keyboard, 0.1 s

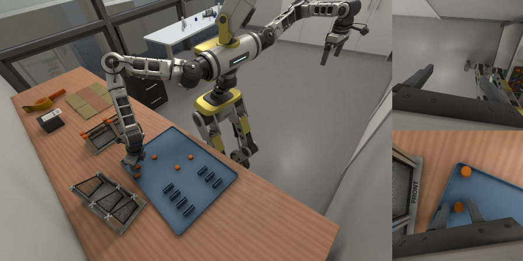R -387 700 515, -33 94 6, 19 0 98, 42. L 600 481 900, 0 100 0, -81 0 -59, 110. Base. Camera 1551, -9 70 71, 99 13 0

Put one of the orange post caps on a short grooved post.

R> f2
